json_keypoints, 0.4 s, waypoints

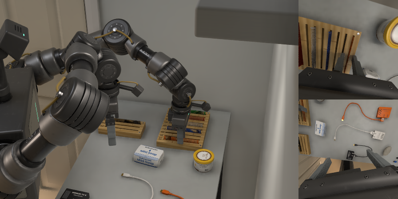R 365 -130 1139, 0 0 -100, 0 -100 0, 110. L 614 97 899, 0 0 -100, -36 -93 0, 24. Base. Camera 348 -1279 1992, 9 83 -55, 99 -13 -3
{"right": {"points": [364.8, -130.3, 1259.2, 364.9, -65.1, 1139.3, 364.8, -195.1, 1139.1]}, "left": {"points": [613.7, 96.8, 1018.7, 606.2, 76.2, 898.8, 621.8, 116.8, 898.7]}, "base": [0.0, 0.0, 0.000]}

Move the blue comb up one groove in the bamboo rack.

{"right": {"points": [364.7, -130.3, 1259.3, 364.8, -65.1, 1139.3, 364.8, -195.1, 1139.2]}, "left": {"points": [617.8, 109.2, 1038.5, 610.5, 88.6, 918.5, 626.2, 129.2, 918.5]}}
